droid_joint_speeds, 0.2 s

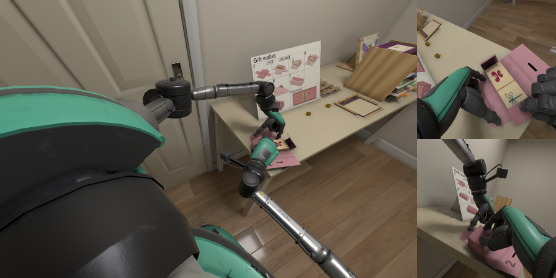R joints 43 4 -85 89 -45 -70 111, 477 183 65, 65 38 -66, 75 -15 64, 6, tips 15 32 125, 16 62 125, 6 44 75, -9 40 66, -22 39 60. L joints 75 39 -80 65 95 -62 -20, 572 187 28, -32 3 -95, -68 69 25, 67, tips 15 13 123, 15 -96 126, 7 -43 75, -10 -40 66, -21 -39 60. Torso joints 264. Base. Head 45 45. Camera 101 57 515, 43 50 -75, 70 -71 -7

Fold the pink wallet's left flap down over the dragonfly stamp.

[-0.15, -0.07, 0.12, -0.17, -0.23, -0.13, 0.49, 0.93, 0.000, 0.000, 0.000, 0.000, 0.000, 0.000, 0.000, 0.000, 0.000, 0.000, 0.000, 0.000, 0.000, 0.000, 0.000, 0.00, 0.00, 0.00, 0.00, 0.00, 0.00, 0.00, 0.31, 0.000, 0.000, 0.000, 0.000, 0.000, 0.000, 0.000, 0.000, 0.000, 0.000, 0.000, 0.000, 0.000, 0.000, 0.000, 0.000, 0.000, 0.000, 0.00, 0.00, 0.00]
